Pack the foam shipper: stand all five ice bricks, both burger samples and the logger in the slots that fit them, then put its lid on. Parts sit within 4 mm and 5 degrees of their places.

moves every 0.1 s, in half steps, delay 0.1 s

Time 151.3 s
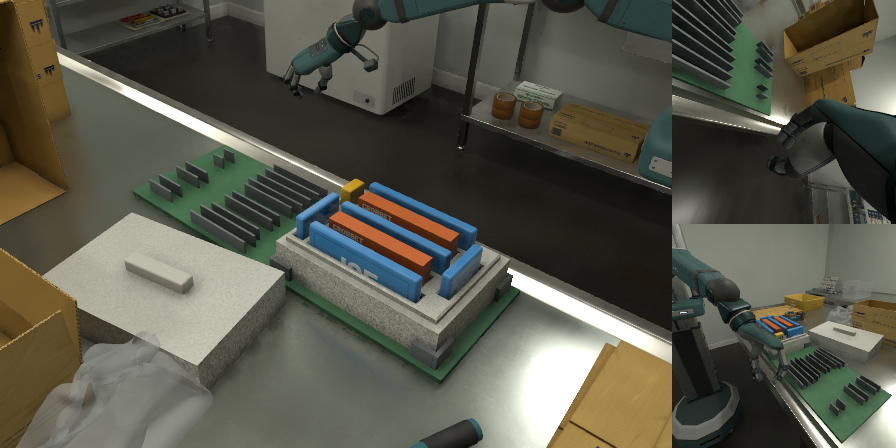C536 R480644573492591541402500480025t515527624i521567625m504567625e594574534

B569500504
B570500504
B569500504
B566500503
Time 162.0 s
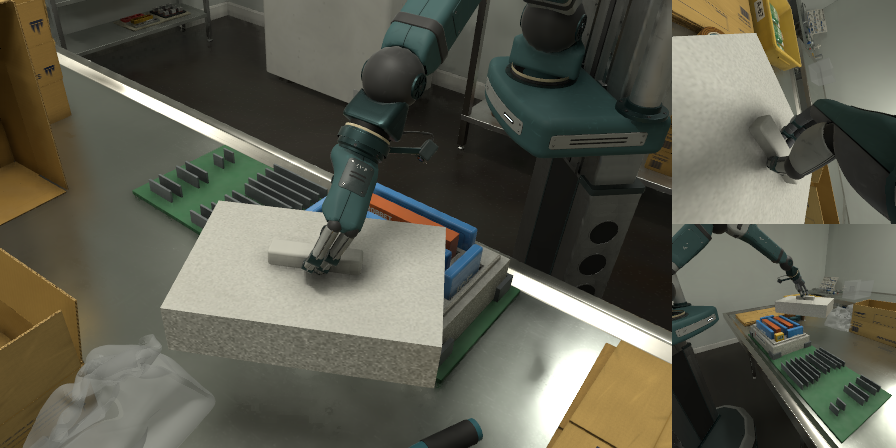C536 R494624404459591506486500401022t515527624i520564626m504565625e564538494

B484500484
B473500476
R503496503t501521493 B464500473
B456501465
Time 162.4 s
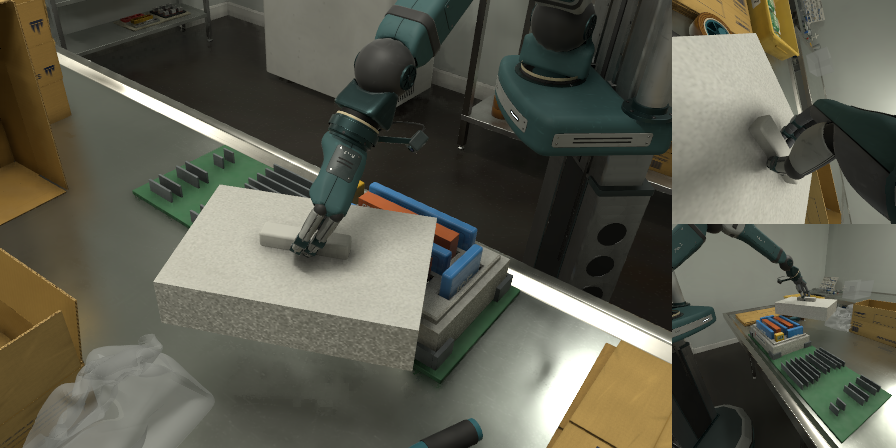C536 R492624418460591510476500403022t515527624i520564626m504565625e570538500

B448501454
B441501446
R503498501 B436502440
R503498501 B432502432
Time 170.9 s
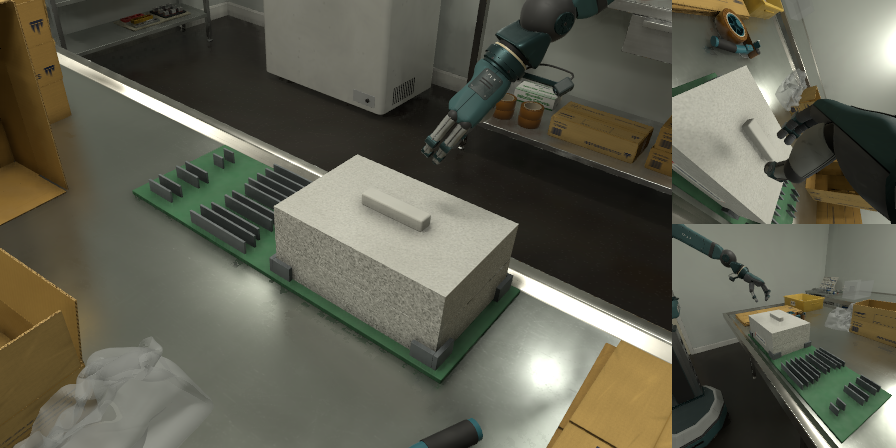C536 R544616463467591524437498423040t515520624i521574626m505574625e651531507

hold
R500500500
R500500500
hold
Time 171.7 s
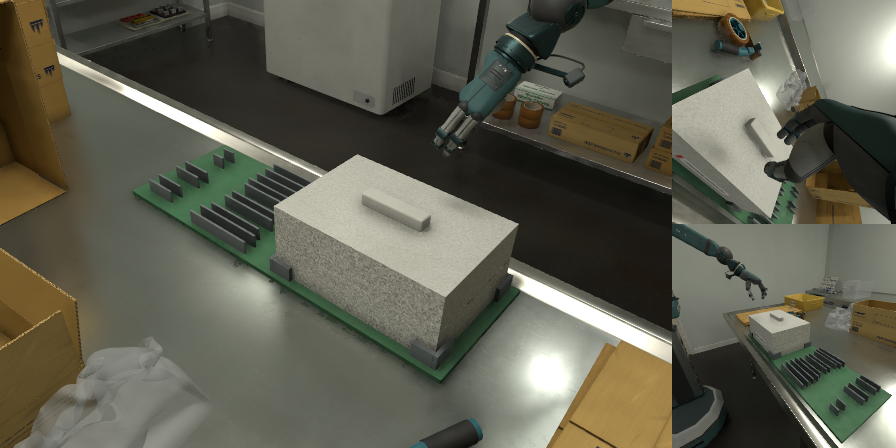C536 R546615464468592524436498423040t515520624i521574626m505574625e652530507

hold
hold
hold
hold
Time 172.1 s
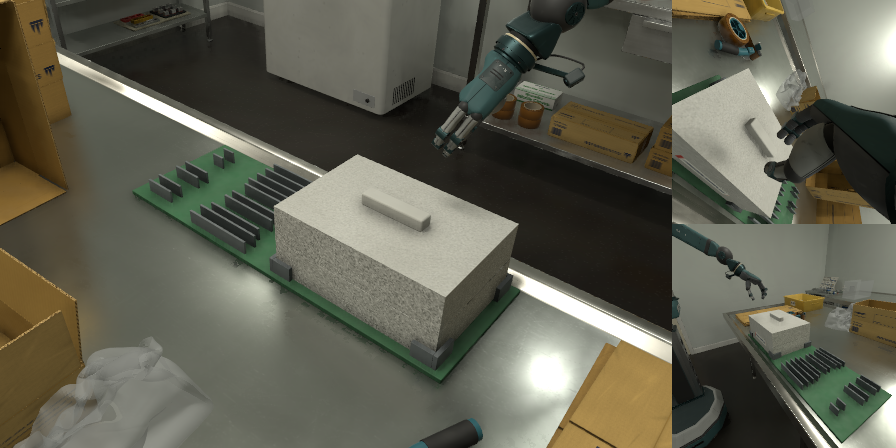C536 R546615464468592524436498423040t515520624i521574626m505574625e652530507

hold
hold
hold
hold
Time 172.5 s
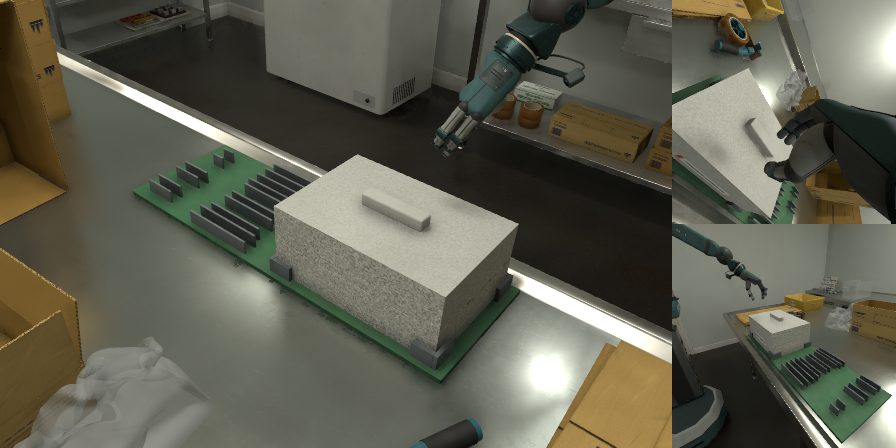C536 R546615464468592524436498423040t515520624i521574626m505574625e652530507

done
